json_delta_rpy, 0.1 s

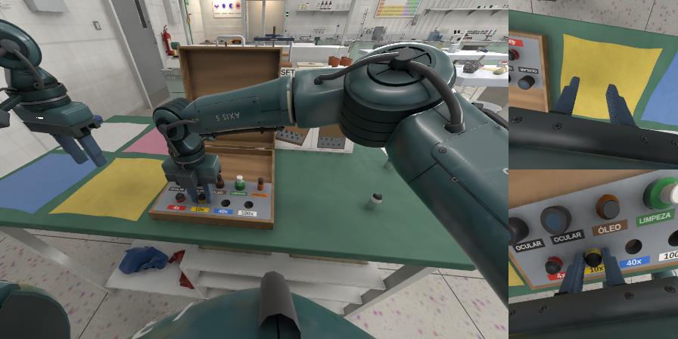R 386 169 848, 0 -1 -100, 2 -100 1, 27. L 384 408 954, -1 1 -100, 9 100 1, 41. Base. Head 6 40. Camera 114 8 1182, 76 8 -64, 10 -100 0

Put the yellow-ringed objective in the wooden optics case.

{"right": {"grip": 0.35}}
